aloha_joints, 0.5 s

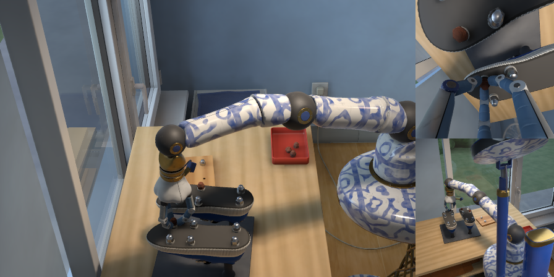R joints -17 65 17 30 -15 82 -98, 676 243 175, 7 3 -100, -55 84 -1, 12, tips 0 -14 146, 12 8 146, -13 6 146. Torso joints 588. Base. Camera 473 1354 1278, 7 -80 -60, -100 -5 -6
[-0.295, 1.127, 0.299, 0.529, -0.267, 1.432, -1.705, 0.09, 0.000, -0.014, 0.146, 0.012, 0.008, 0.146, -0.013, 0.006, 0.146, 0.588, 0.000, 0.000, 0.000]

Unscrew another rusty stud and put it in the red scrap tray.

[-0.272, 1.141, 0.408, 0.512, -0.372, 1.455, -2.647, 0.00, 0.000, -0.002, 0.140, -0.002, -0.003, 0.137, 0.004, -0.001, 0.136, 0.588, 0.000, 0.000, 0.000]
